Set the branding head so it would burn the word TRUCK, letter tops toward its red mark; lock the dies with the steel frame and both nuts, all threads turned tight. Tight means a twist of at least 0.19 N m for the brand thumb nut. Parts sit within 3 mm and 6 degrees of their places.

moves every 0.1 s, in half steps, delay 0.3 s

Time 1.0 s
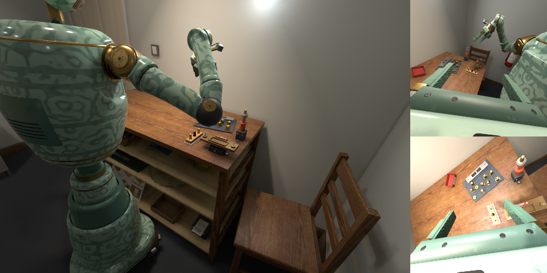C531 R506555470517581556574527438110e507560386 L385541501594516470469500405110e274565494

hold
B500499497
B500498487
B500495474
B500493462
B500490451
B499489441
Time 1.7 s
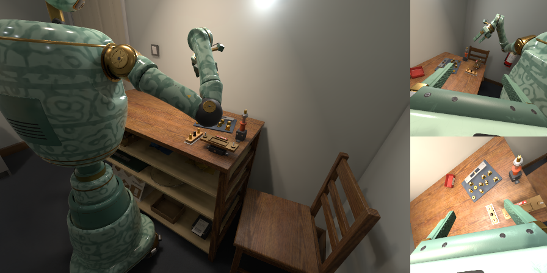C531 R507555467519581555572527436110e507560385 L388541501593516468467500406110e275565495

B499487432
B499486427
B499485423
B499486422
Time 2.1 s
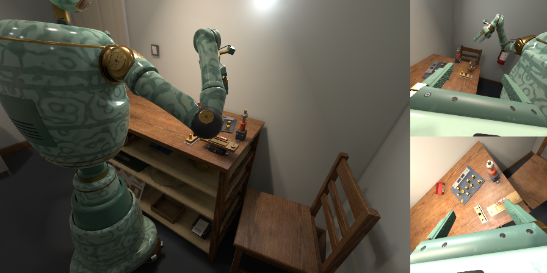C531 R520555441528581551560527424110e504560359 L408541496586516451451500413110e298565511

B499486423
B499486425
B499486430
B499488438
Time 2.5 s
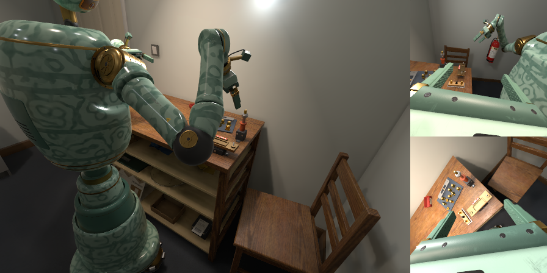C531 R528555406539581544541527413110e494560330 L432541485573516433432500426110e327565524

B499490448
B500493459
B500495471
L498500502 B500497483
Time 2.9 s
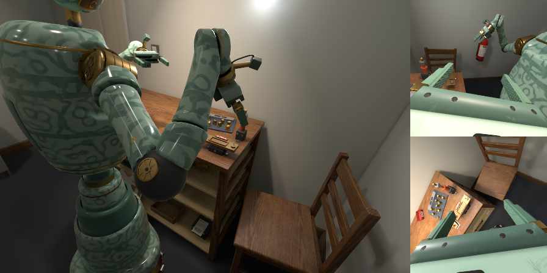C531 R529556376546581536524527407110e481560307 L449541471559516421420500440110e354565530

B500498492
R498498500 B501498490
B503497479
B504495465
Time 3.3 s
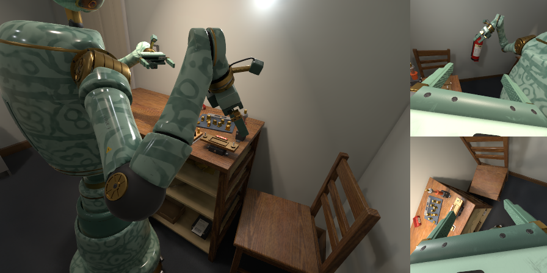C531 R528556366549581533518527405110e476560301 L454541466554516417416500445110e362565531

B505493453
B506492444
B507491436
B508489428
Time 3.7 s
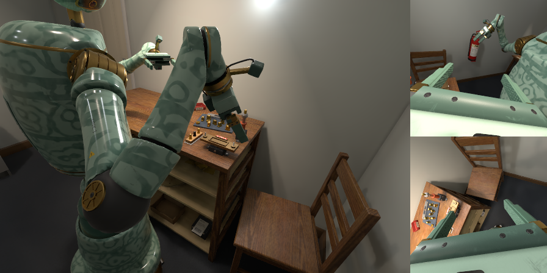C531 R526555353551581528509527404110e468560293 L462541460546516413412500453110e377565532

B509489424
B509488421
B508488422
B508488423
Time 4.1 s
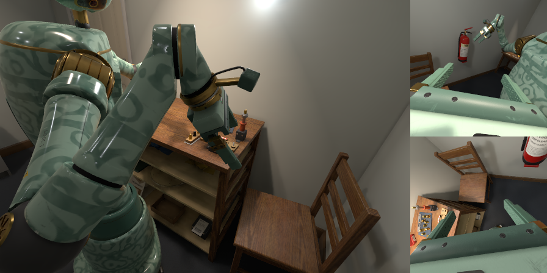C531 R518555325556581517490527404110e449560278 L477541443527516405404500472110e409565531

B508490427
B507491434
B506491443
B505493452
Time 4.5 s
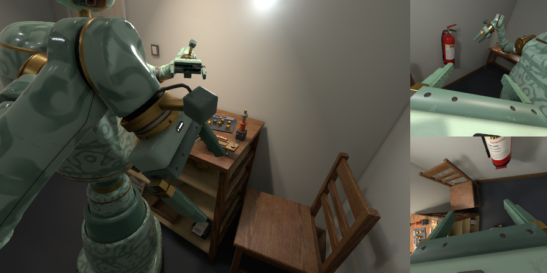C531 R503555297558581504468527409110e425560266 L489541421505516401400500495110e442565522

B504495463
B503496474
B502498487
hold
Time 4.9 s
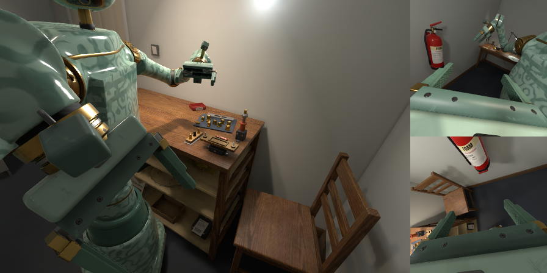C531 R490556281558581495455527415110e408560262 L494541405491516402400500509110e463565512

hold
hold
hold
hold
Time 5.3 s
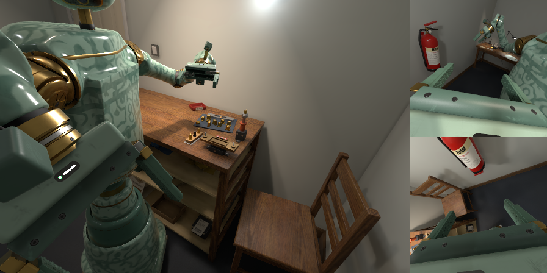C531 R487555279558581494453527416110e406560262 L495541403489516402401500512110e466565511

hold
L498498500
R498496500e505502495 Le508506500
Re509504492 L500496500e514512499
Re511506492 Le518516498
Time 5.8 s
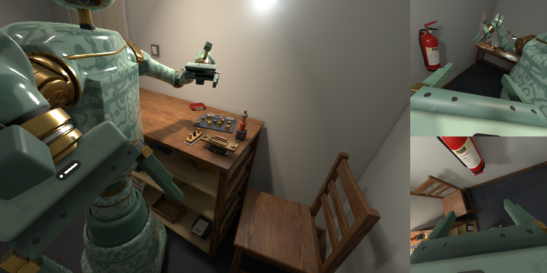C531 R487555279558581494453527416110e406560262 L495541403489516402401500512110e466565511

Re513506491 Le520518498
Re515508491 Le522522500
Re516510491 Le524522499
Re518510490 Le526522499
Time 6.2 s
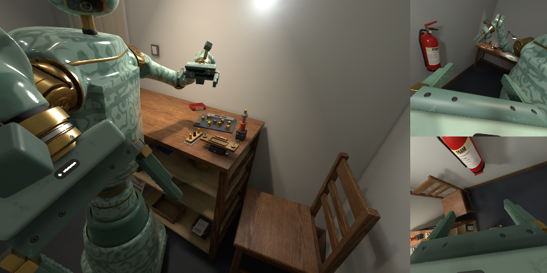C531 R487555279558581494453527416110e408561260 L495540403489516402401500512110e469568510

R500498498e519512492 Le528522497
Re519512492 Le528522497
R500500500e519512494 Le526520497
Re517510495 Le522518496
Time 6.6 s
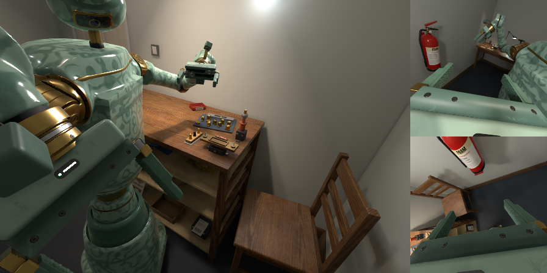C531 R487555279558581494454527416110e412563258 L495541403489516402401500512110e475573510

R500500500e514508497 L500500500e518514496
Re510508498 Le514512497
hold
R500500500
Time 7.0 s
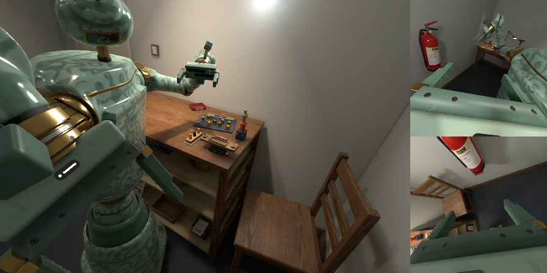C531 R487555279558581494454527416110e415566257 L495540403489516402401500512110e479577509

hold
hold
hold
L514514522510494508500
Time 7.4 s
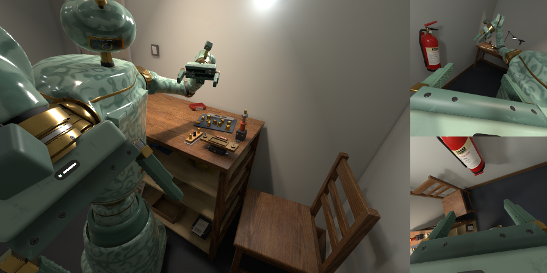C531 R487555279558581494454527416110e416566257 L495540403489516402401500512110e480577509

L529530545524486516500
L542546567543476520500
L552556579557464521497
L556558585562454516500
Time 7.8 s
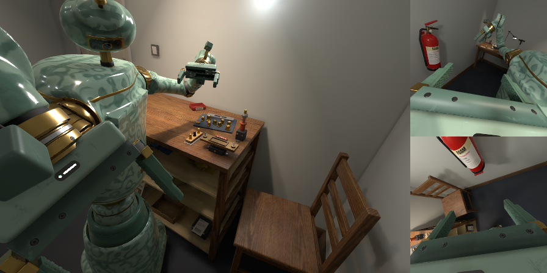C531 R487555279558581494454527416110e416566257 L497543406491521403400496509110e478575513

L553554581563450510488
L552550577562446504500
L552548577559440499483
L552546577553434491500
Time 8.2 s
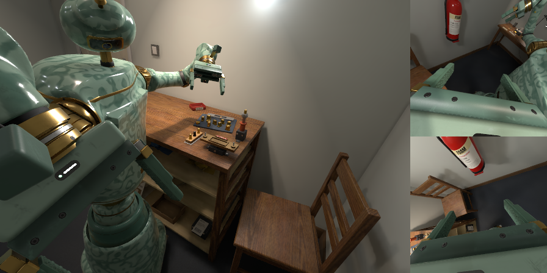C531 R487555279558581494454527416110e416566257 L508554422511557418404486477096e472561520

L550544578548432486479
L552544579542430484500
L555548581531426482480
L551560584509426484500
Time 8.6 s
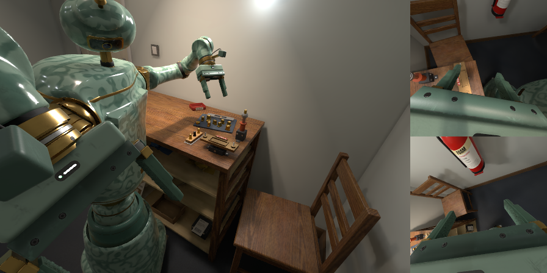C531 R487555279558581494454527416110e416566257 L519564438541581458424505435065e471552520

L546572587489426488496
L534582591474426493500
L524586589467426496500
L512590589464426505500
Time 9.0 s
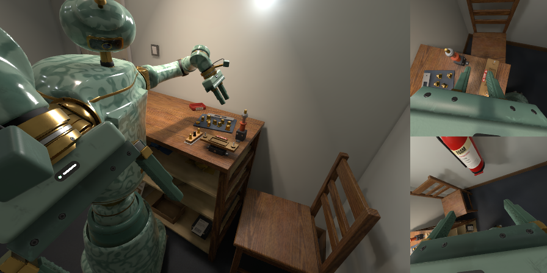C531 R487555278558581494454527416110e416566257 L531576455561580498469521407032e469554521

L501586589465428517500
L498576592467432527500
L499564596468434533500
L502550602471432536500
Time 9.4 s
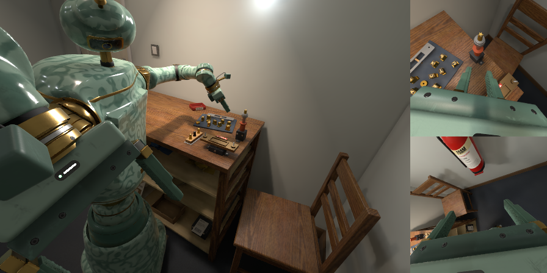C531 R487555279558581494454527416110e416566257 L535594475556582511522498402032e460561526

L502538604472434536500
L505528609472434536500
L507522609476436535500
L507522588483448528500
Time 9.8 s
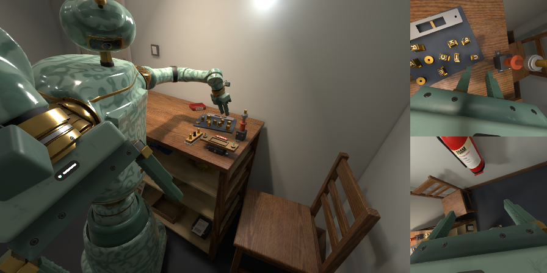C531 R487555279558581494454527416110e416566257 L536606495528595511567489427032e459562526

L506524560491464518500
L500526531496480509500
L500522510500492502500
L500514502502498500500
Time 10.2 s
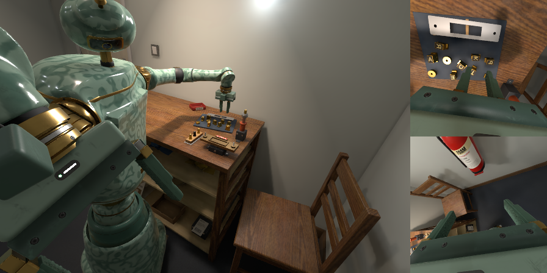C531 R488555279558581494454527416110e416566257 L538612516503600501593498462032e465563523

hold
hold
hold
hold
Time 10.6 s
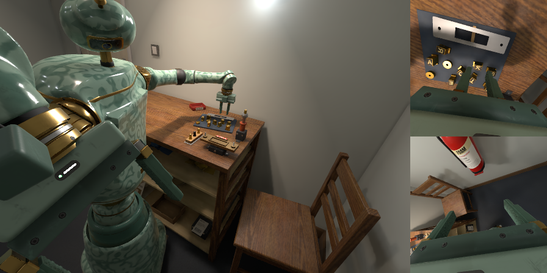C531 R487555279558581494454527416110e416566257 L538616518500600500595500469032e466565523

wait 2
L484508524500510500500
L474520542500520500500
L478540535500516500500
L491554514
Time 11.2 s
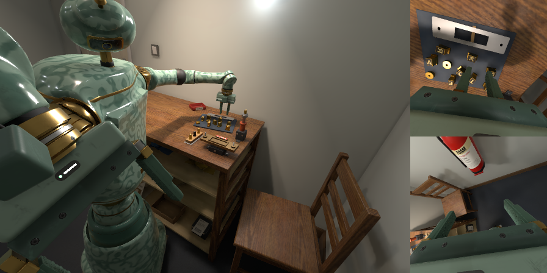C531 R487555279558581494454527416110e416566257 L538616518500600500595500468032e465565523

L498552500
L500540498
L498520500
hold
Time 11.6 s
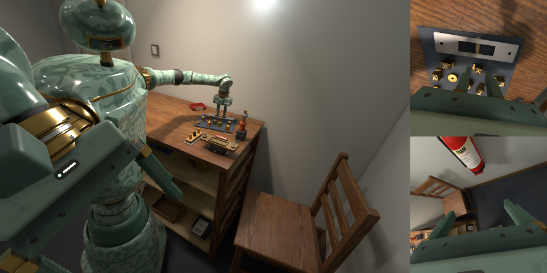C531 R487555279558581494454527416110e416566257 L534625524500600500591500459032e462567524

hold
L500500500
hold
hold
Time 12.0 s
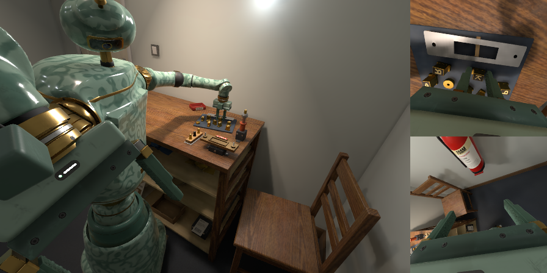C531 R487555279558581494454527416110e416566257 L534629524500600501591500459032e462568524

hold
L500496500
L500494500500500500468
hold
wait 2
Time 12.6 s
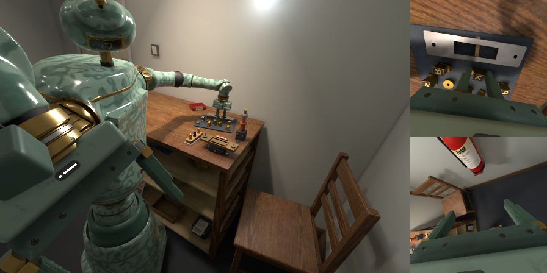C531 R487555279558581494454527416110e416566257 L534629524500600501591500460032e462568524

L498496500
L498480500
L500462500500502498500
L503450495503510493500
L504444487510518488500
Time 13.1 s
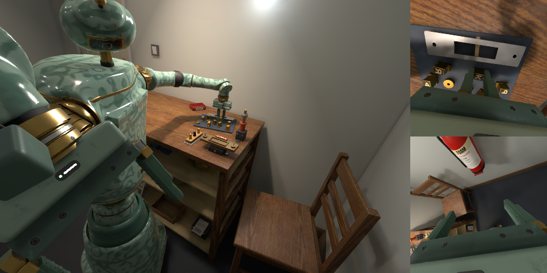C531 R487555279558581494454527416110e416566257 L534628524500600501591500460022e462568524

L509446462519530474500
L515452434529542462500
L517460413536548454500
L519466402537552452500
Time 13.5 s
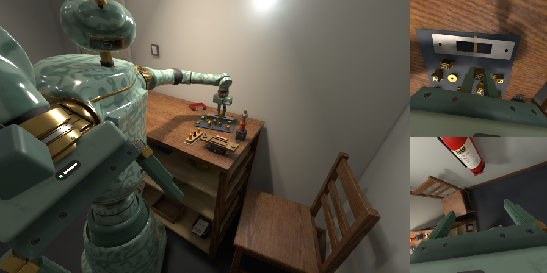C531 R488555279558581494454527416110e416566257 L535618523507600505587496451022e457564527

L521466392536556454500
L524462385535562462500
L519458382531564482500
L507458382527566501500e551500482
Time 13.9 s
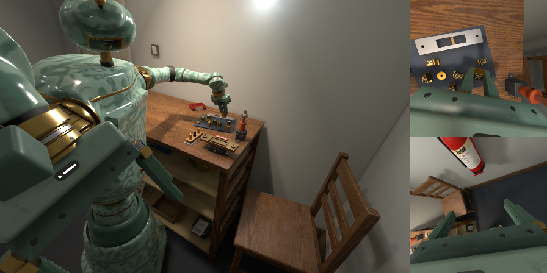C531 R487555279558581494454527416110e416566257 L539610504545587521561488422022e452563529

L474472389521562524500
L442490393515560544500
L433500397510558559500
L437502398505554564500
